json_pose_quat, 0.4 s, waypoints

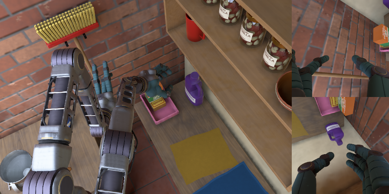R 681 651 467, 68 24 -69, 6 93 37, 48, tips 0 -39 232, 37 36 234, 0 36 234, -37 36 234. L 412 804 453, 54 81 -23, 17 -38 -91, 90, tips 0 61 232, 37 -164 207, 0 -58 235, -37 -164 207. Camera 338 -171 1798, 12 50 -85, 89 -44 -13
{"right": {"position": [0.681, 0.651, 0.467], "rotation": [0.354, 0.095, 0.916, 0.167], "gripper": 0.048, "thumb": [0.000, -0.039, 0.232], "index": [0.037, 0.036, 0.234], "middle": [0.000, 0.036, 0.234], "ring": [-0.037, 0.036, 0.234]}, "left": {"position": [0.412, 0.804, 0.453], "rotation": [0.550, -0.781, 0.088, -0.282], "gripper": 0.090, "thumb": [0.000, 0.061, 0.232], "index": [0.037, -0.164, 0.207], "middle": [0.000, -0.058, 0.235], "ring": [-0.037, -0.164, 0.207]}}

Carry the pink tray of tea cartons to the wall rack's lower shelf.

{"right": {"position": [0.682, 0.651, 0.358], "rotation": [0.354, 0.095, 0.915, 0.168], "index": [0.037, 0.037, 0.234], "middle": [0.000, 0.037, 0.234], "ring": [-0.037, 0.037, 0.234]}, "left": {"position": [0.412, 0.804, 0.343], "rotation": [0.551, -0.780, 0.088, -0.283], "index": [0.037, -0.165, 0.207], "middle": [0.000, -0.058, 0.234], "ring": [-0.037, -0.165, 0.207]}}
